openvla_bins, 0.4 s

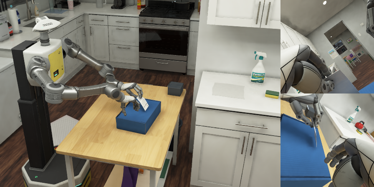R -68 115 2133, 12 84 53, 78 -40 47, 66, tips 12 10 134, 25 92 135, 6 92 135, -12 92 132. L -5 24 2299, 69 72 9, -64 55 54, 0, tips 18 -44 133, 24 -58 134, 6 -59 134, -12 -55 131. Base. Camera 1245, 0 -89 -45

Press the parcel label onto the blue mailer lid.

129 128 131 127 124 128 128 129 134 128 128 121 128 128 123 128 128 123 128 129 133 129 128 128 128 0 127 128 128 128 128 128 128 128 128 128 128 128 128 128 128
